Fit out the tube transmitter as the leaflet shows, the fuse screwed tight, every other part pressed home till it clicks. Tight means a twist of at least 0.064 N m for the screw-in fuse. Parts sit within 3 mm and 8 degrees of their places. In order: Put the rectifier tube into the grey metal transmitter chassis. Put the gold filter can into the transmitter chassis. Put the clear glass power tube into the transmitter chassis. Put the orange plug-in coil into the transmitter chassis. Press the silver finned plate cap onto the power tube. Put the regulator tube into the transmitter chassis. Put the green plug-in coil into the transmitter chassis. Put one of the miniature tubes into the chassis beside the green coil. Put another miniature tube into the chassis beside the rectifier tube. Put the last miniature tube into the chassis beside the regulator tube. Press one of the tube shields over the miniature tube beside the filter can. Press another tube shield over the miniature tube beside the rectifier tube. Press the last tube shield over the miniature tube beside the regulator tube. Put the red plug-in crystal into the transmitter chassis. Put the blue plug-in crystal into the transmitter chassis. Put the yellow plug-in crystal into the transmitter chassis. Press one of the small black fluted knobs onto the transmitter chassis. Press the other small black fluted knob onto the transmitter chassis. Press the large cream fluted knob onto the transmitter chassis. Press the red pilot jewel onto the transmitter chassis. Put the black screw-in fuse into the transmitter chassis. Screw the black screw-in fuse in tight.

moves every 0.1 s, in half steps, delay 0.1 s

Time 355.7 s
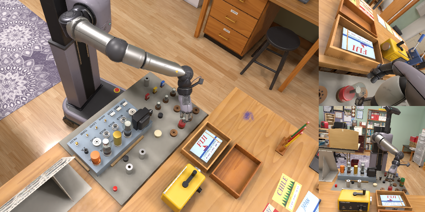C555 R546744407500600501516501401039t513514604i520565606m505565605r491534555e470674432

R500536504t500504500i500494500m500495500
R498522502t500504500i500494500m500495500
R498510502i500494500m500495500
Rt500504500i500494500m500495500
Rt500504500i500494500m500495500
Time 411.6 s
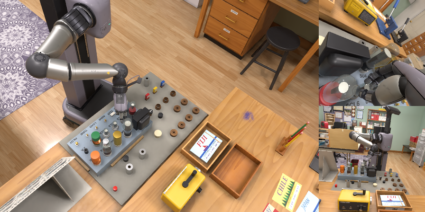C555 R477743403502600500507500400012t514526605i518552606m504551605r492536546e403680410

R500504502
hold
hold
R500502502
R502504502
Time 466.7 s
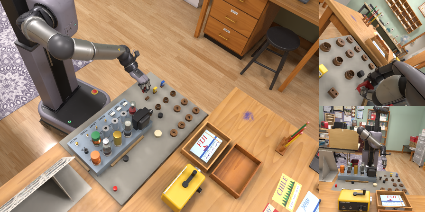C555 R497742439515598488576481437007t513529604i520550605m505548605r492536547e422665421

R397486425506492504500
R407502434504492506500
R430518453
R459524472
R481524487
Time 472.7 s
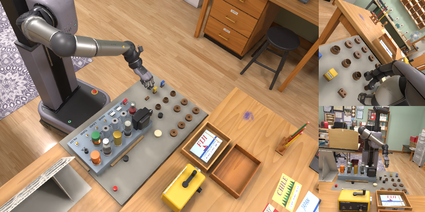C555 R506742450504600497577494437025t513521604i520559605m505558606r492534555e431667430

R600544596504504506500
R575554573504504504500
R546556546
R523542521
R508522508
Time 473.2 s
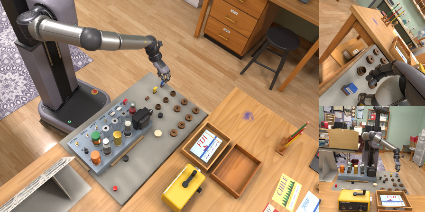C555 R522750466500600500576500434025t513521604i520559605m505558606r492534555e443677447

hold
R500500500500500500500
R498498500
hold
hold
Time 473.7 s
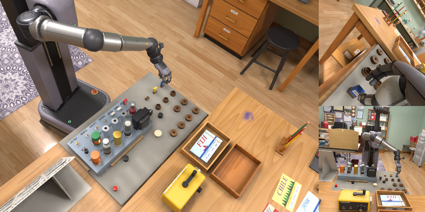C555 R524753467500600500576500434025t513521604i520559605m505558606r492534555e444679448

hold
hold
hold
R498500498
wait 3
R500498502
hold
R500506502t500501500m500498499
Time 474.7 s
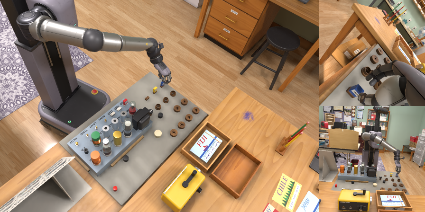C555 R524753467500600500575500434025t513521604i520559605m505558606r492534555e444679448

R498520502t500506499i500498500m500496499r500500499e502518500
R498532502t500503500i500496500m500497500r500500501e504528502
R498534502t500500501i500498500m500500501
R500528502t500502500m500499500r500500501
R498520502t500501500i500498500m500497500
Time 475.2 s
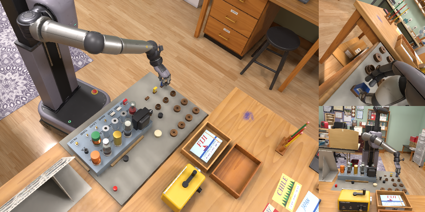C555 R523758467500600500576500434020t513523604i520556605m505556605r492534556e445683449

Rt500505500i500496500m500495500
R498504502m500495500
R500502502t500504500i500496500m500495500
Rt500504500i500496500m500495500
Rt500499500i500496500m500499500
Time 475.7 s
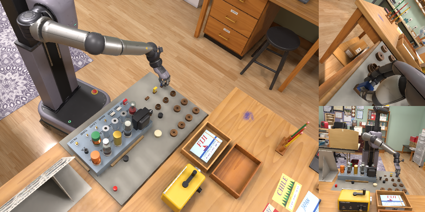C555 R524761467500600500575500434010t513528605i520552605m505550606r492534556e445685449

Rt500499500
R498496500t500506498i499499499m500497498r500500499
R498490500t501513496i499498498m500494497r500500498
R498476500t502516495i499496498m499492497r500500497
R498462502i499494498
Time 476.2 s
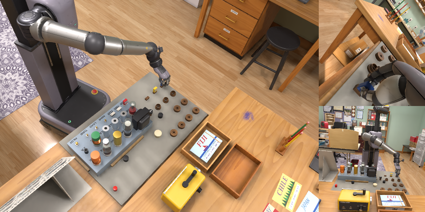C555 R523760467500600500576500434008t513529604i520550605m506549605r492534554e445684449

R498456502t501513496r500500498
R500456500r500500498
R500466500r500500498
hold
Rr500500498
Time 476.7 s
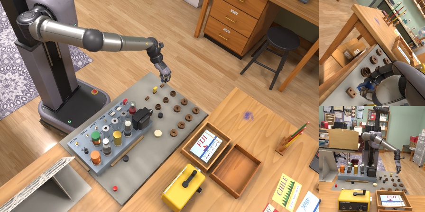C555 R524752467500600500575500434007t513529604i519550605m504548605r492534551e444679448

hold
hold
R496472500t500513495r500501498
R492444494500498500500
R475412479500496500500e472444457
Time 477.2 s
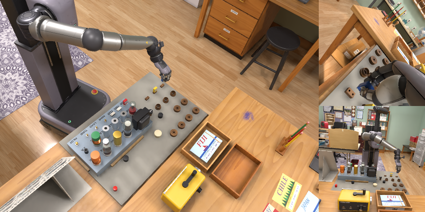C555 R523750467500600500576500434007t513529604i519550605m504548606r492534548e444678448

R454398460500496500500e453430434
R429402435500494500500r500501499e432426411
R408420414498494500500e411430400
R391446401498494502500e395446393
R383468395500494502500e383464393
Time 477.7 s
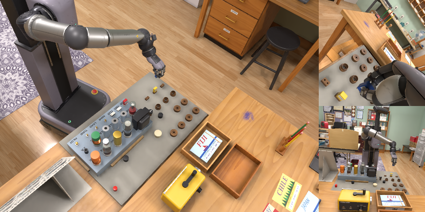C555 R509731453501600499578499438007t513529604i519550605m504548606r492536547e429662429

R381484391500492502500e375480399
R379494391500492502500e366494406
R379502391500492502500e360508416
R381510393500494502500e357522428
R394528405500494502500e369536442
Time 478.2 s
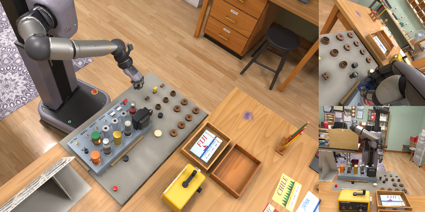C555 R487729432500600499581499442007t513529604i519550605m504548606r492536547e407660413

R408548418e392548457
R435566445498496502500
R461572468
R481558487
R494538496
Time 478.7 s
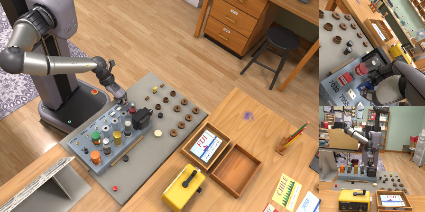C555 R471740418500600499583500444007t513529604i519550605m504548606r492536547e386668404

R498518500
Rt499513495m500493496r500501500
hold
hold
hold
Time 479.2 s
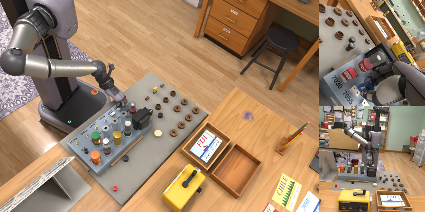C555 R471744417499600499583500444007t512529604i519550605m505549605r492537547e387670403

hold
hold
R502500504
hold
hold
R500498502
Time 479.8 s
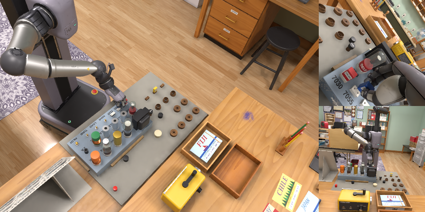C555 R471744417499600499583500444007t512529604i519550605m505549605r492537547e387670404

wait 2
R500498502500506496500
R500498500500512494500
R500502500498512496500
R500506502t501513496
hold
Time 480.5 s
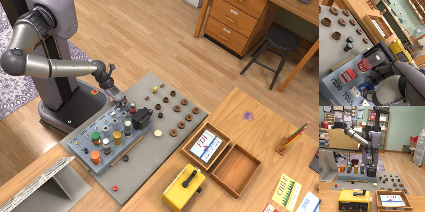C555 R471744417501600498580498440007t512529604i519550605m505549605r492537547e387670403

hold
hold
hold
hold
R500500502502500502500
R500502502
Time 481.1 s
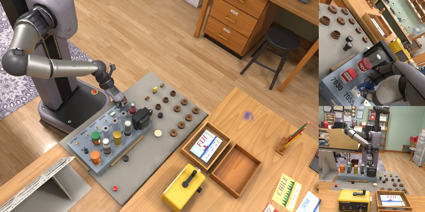C555 R471745417501600498579498439007t512529604i519550605m505549605r492537547e388670404

R500504502
R500504502
R500506502
R500508502
R500510502
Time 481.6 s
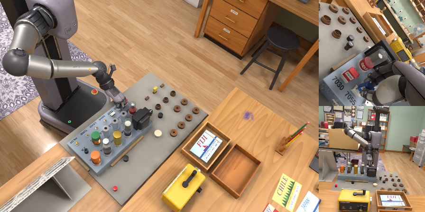C555 R471746417501600499580499439007t512529604i519550605m505549605r492537547e389671404

hold
R498504502
hold
hold
hold
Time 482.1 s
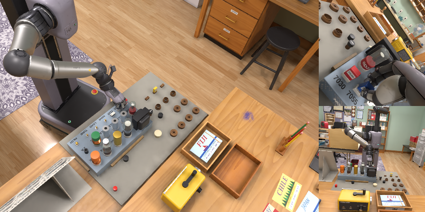C555 R471747417501600499579499439007t512529604i519550605m505549605r492537547e389671404

R500500502t503519492i499492497m500489495
R500504502t503523490i499490496m500487494
R500510502
R500516502
R500520502m498487493
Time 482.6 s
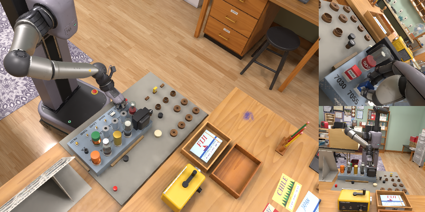C555 R471748417501600499579499439006t512530604i520549604m507548605r492537547e389671404

R500524502
R500524502
R500524500t503524490m498488495
hold
hold
R500508502
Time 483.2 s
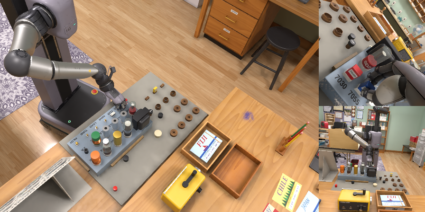C555 R471749417502600498579498439006t512530604i520549604m507548605r492537547e390672404

R500496502
R500492502
R500490502
hold
hold
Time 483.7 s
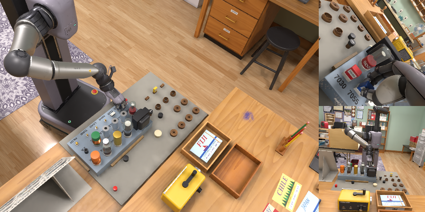C555 R471748417500600499579499439007t513530604i520549604m507549606r492537547e389671404

hold
R500496502t502518493i498492497m498490495
R500500502t501506498i499497499m499497498
Rt500499500i500501500m500501500
Rt500498500i501502500m501502500
R500498502t500497500i501503500m501503500
R500492502t500501500i500501500m500501500
R500474502t500496500i500505500m500506500r500500501
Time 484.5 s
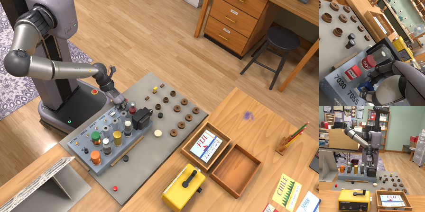C555 R471748417501600499579499439013t512526605i521552604m507551606r492537547e390671404

R500452502t500494500i500506501m499508500r500499504
R500426504i500505501r500497505e478480503
R506410510m499503500r500498506e480474505
R523412525500502500500i499501500
R544426542r500500503
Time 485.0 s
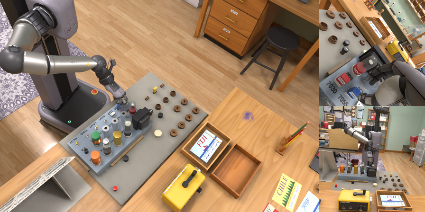C555 R471736418501600499579499439025t512521605i521557605m506559606r492534553e386668404

R571448565
R592468584500502500500i500501500
R604486595500504500500r500500501e629474558
R607500599e631490566
R607516601502504500500e627506572
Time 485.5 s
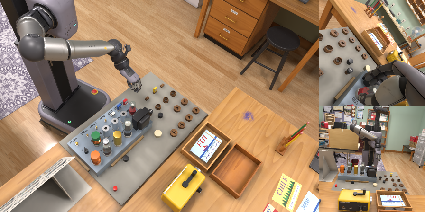C555 R490727434500600499578499437026t512520604i520559605m506559606r492534555e409659414

R602530598e622520579
R594550590502504500500e610534579
R584568578e595548574
R565590563e579560563
R548602546500502498500e564566553
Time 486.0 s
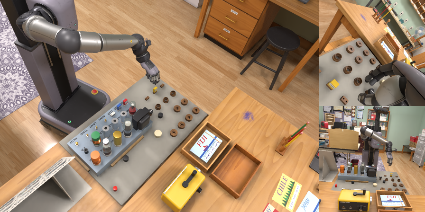C555 R508736451499600500576500436026t512520604i520559605m506559606r492534556e428664427

R529596529e544560536
R515578513500502498500e529552523
R504548506e512530509
hold
hold
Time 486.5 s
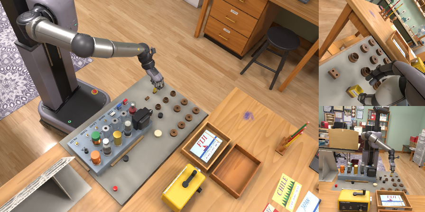C555 R514753456500600500576500435026t512520604i520559605m506559606r492534556e437676435

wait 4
R498500500
hold
hold
R498514500500502500500t500501500i500498500m499498500
R500528500t500504500i500496500m499496500
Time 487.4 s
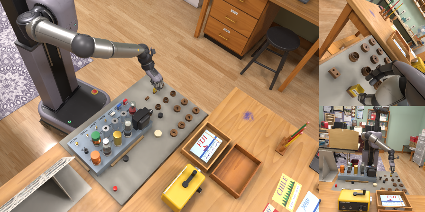C555 R513754456500600500576500435026t512520604i520559605m506559606r492534556e437676435

R500536500500502500500t501504499i500498500m500497499
R500532502t500503500i500497500m500496500
R498522502t500504500i500495500m500495500
R498514502i500495500m500495500
Rt500504500i500495500m500494500
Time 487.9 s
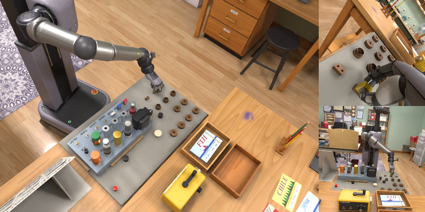C555 R513760456500600500575500434015t513525604i520553605m505552606r492534556e439679436

R500504502t500504500i500495500m500495500
Rt500502500i500495500m500497500
Ri500498499
Rt501507498i499497499m500497498r500500499
R498500502t501512496i499495498m500494497r500500497
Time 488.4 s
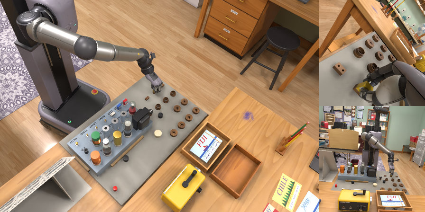C555 R514761456500600500575500434009t513527605i520549606m505549606r492534556e439680437

R498494500t502515495i499494498m499493497
R498484500i499493497m499493497
R500470500t501514495m499492496r500500498
R500456502r500500498
R498454502r500500498
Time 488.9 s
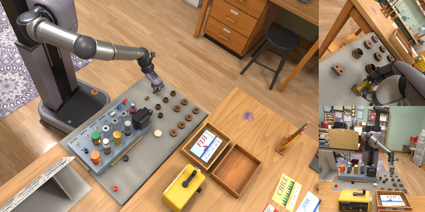C555 R513757455500600500575500434007t513528604i520548605m505548605r492534552e438677436

R498460502e492480492
R498474502m500493497r500500498e496492494
hold
hold
Rr500501498
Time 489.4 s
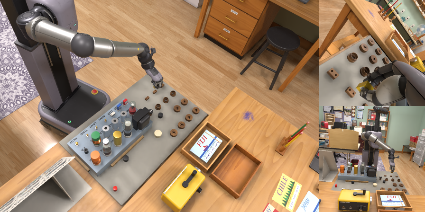C555 R513752456500600500575500434007t513528604i520548605m505548605r492534549e437675435

R500498502
hold
R498486500
R496464498i498493498r500501499
R487436489
R473412475
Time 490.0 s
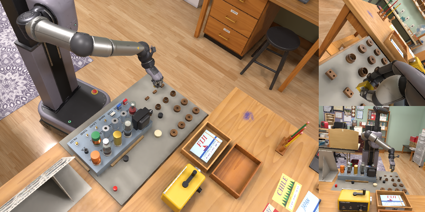C555 R513747455500600500575500434007t513528604i520548605m505548605r492536547e436672434

R450404456e440442447
R427412435e417444430
R408432418498498500500e400456420
R398450406e386468417
R391470401498498502500e376484419
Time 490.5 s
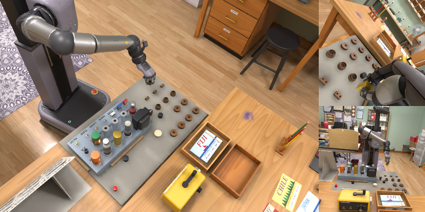C555 R498731441501600499575499434007t513528604i520548605m505548605r492536547e419661420

R389484399500498502500e371498426
R387498399e365516432
R387506401500498502500
R394522407
R404540414
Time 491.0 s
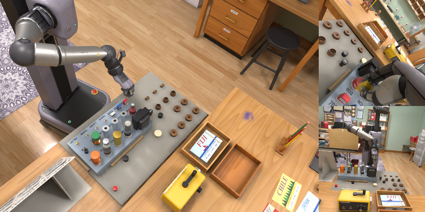C555 R477730421500600499576499435007t513528604i520548605m505548605r492536547e396662408

R423556431
R448566454
R471562477
R490546490
R498526498
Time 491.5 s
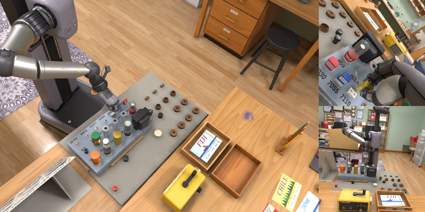C555 R464741410500600499576500435007t513528604i520548605m505548605r492536547e378671403

hold
R500502502498498500500
hold
hold
R500498502500500500500
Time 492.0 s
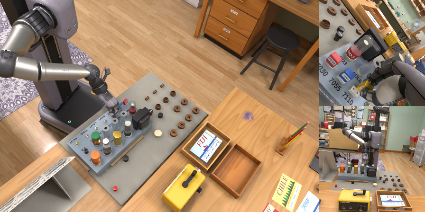C555 R464744409500600499577499436007t513528604i520548605m505548605r492536547e379672402

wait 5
R500498502500500498500
R500500502500500496500
R500506502
R500510502500500496500
R500512502
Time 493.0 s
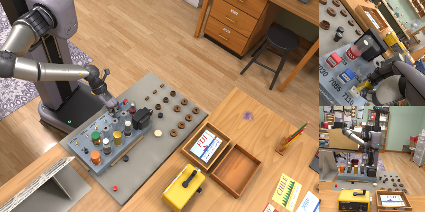C555 R464744409502600499577498436007t513528604i520548605m505548605r492536547e378673402

R500510502
R500510502
R500510502
hold
hold
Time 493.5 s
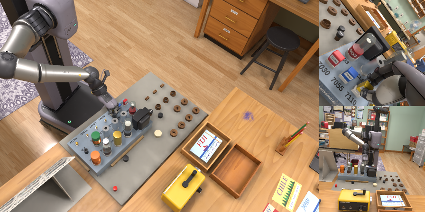C555 R464747409502600499577497436007t513528604i520548605m505548605r492536547e379674402

hold
hold
R500502502t502521492i498490496m499490495
R500504502t502524490i498488495m499488494
R500512502i498487495
R500516502t503524489
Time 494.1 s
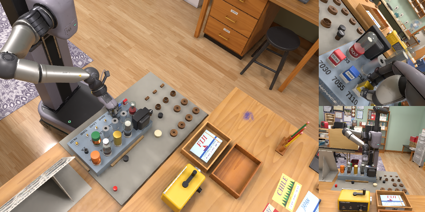C555 R464748409502600499577497436006t512529604i520548605m505548605r492536547e379674402

R500520502
R500524502
R500524500
R500524500
hold
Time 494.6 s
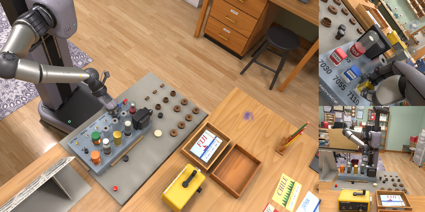C555 R464749409504600498577496436006t512529604i520547605m505547605r492536547e380674402

hold
R500508502
R500496502
R500492502
R500490502
hold
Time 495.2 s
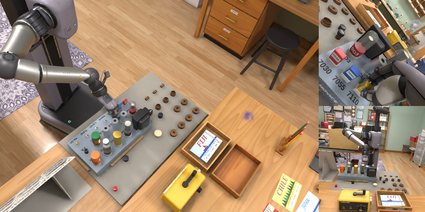C555 R464748409502600499577497436006t512529604i520547605m505548605r492536547e379674402

hold
R500492502m499487494
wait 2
R500496502t501513496i498494498m500494497
R500500502t500501500i500501500m501500500
Rt500499500i500502500m501502500
Rt500498500i501503500m500503500
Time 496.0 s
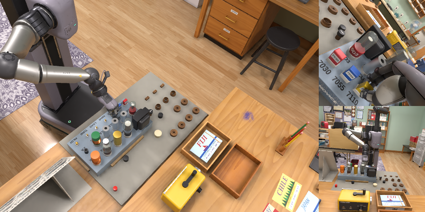C555 R464748409503600499577497436009t512527605i520548606m505548606r492536547e379674402

Rt500497500i500504500m500504500
R500492502t500496500i500506500m500506500r500499502
R500466502t501497500r500498505
R500434502t501499500r500498506e474494501
R498406502r500499505e466486504
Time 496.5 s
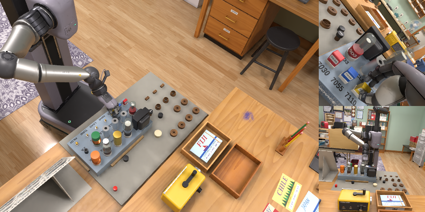C555 R464745409502600499577497436020t512523604i520555606m505555606r492534550e379673402

R498390502t500501500m500500499r500500504e468480505
R500388504e474476507
R500400504
R500432502r500500501
R500464502
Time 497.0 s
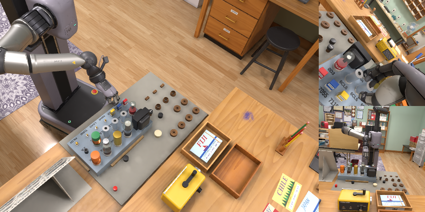C555 R464723409503600499577497436019t513523604i520556606m505555605r492534555e373669404

hold
hold
hold
hold
B505494500
B512483500
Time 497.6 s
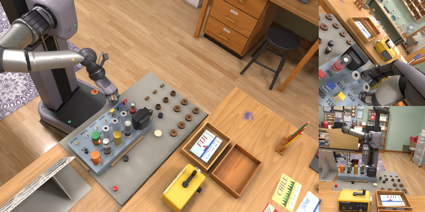C555 R464721409502600499577497436019t513523604i520556606m505555605r492534555e372668404

B520470500
B527461500
B532455500
B534452500
B533453500
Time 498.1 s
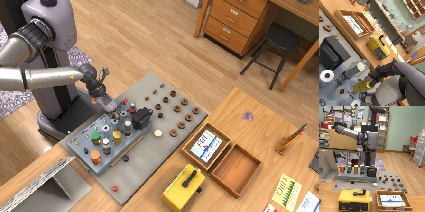C555 R468721386502600499577497436019t513523604i520556606m505555605r492534555e375669384

B530457500
B525465501
B518475501
B509487500
hold
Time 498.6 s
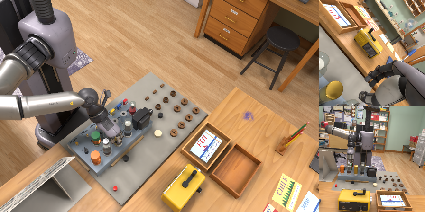C555 R472722363502600499577498436019t513523604i520556606m505555605r492534555e380668358

hold
hold
hold
hold
hold
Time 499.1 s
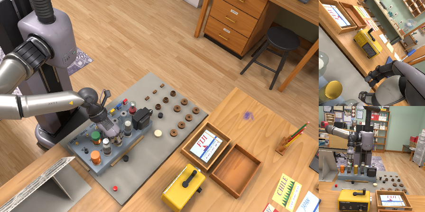C555 R471721363502600499577497436019t513523604i520556606m505555605r492534555e380668357

hold
R516504499502486498500t500495500i500505500m500505500
R532514493506470498500t500490500i500510500m500510500
R542534490510446496500
R544550490514428495500
